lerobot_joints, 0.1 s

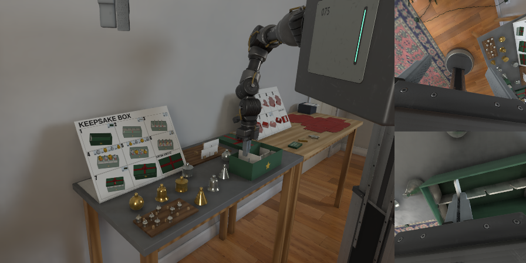R joints 57 88 -126 119 -24 -28 -27, 160 -514 85, 0 -1 -100, -77 -64 1, 3. L joints 130 6 -116 72 -84 44 149, 571 116 574, 1 0 -100, 0 -100 0, 110. Torso joints 875. Base. Camera 485 585 546, -9 -95 -31, -100 9 3
{"right_j1.pos": 57.4, "right_j2.pos": 88.0, "right_j3.pos": -126.2, "right_j4.pos": 119.1, "right_j5.pos": -24.4, "right_j6.pos": -28.5, "right_j7.pos": -26.7, "right_grip.pos": 2, "left_j1.pos": 129.9, "left_j2.pos": 5.8, "left_j3.pos": -116.5, "left_j4.pos": 72.1, "left_j5.pos": -83.6, "left_j6.pos": 43.7, "left_j7.pos": 149.3, "left_grip.pos": 100, "t1.pos": 875.1, "forward.pos": 0.0, "left.pos": 0.0, "turn_left.pos": 0.0}

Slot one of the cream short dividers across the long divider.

{"right_j1.pos": 54.3, "right_j2.pos": 84.1, "right_j3.pos": -127.6, "right_j4.pos": 115.3, "right_j5.pos": -19.2, "right_j6.pos": -28.0, "right_j7.pos": -27.1, "right_grip.pos": 0, "left_j1.pos": 129.9, "left_j2.pos": 5.8, "left_j3.pos": -116.5, "left_j4.pos": 72.0, "left_j5.pos": -83.7, "left_j6.pos": 43.8, "left_j7.pos": 149.3, "left_grip.pos": 100, "t1.pos": 875.1, "forward.pos": 0.0, "left.pos": 0.2, "turn_left.pos": 0.0}
